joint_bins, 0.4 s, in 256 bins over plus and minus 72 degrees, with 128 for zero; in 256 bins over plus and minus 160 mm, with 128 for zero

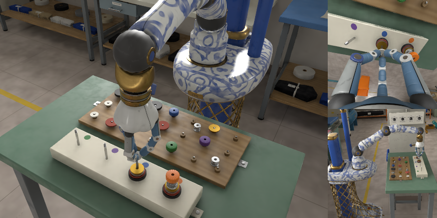R joints -15 54 -16 48 13 80 -69, 669 89 996, 0 -1 -100, 31 95 -1, 11, tips 0 -13 147, 11 7 147, -12 7 147. Torso joints 541. Base. Camera 1065 374 1498, -69 -38 -62, -50 87 2

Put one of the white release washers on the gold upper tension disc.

128 129 128 128 128 127 128 0 128 128 128 128 128 128 128 128 128 128 128 128 128
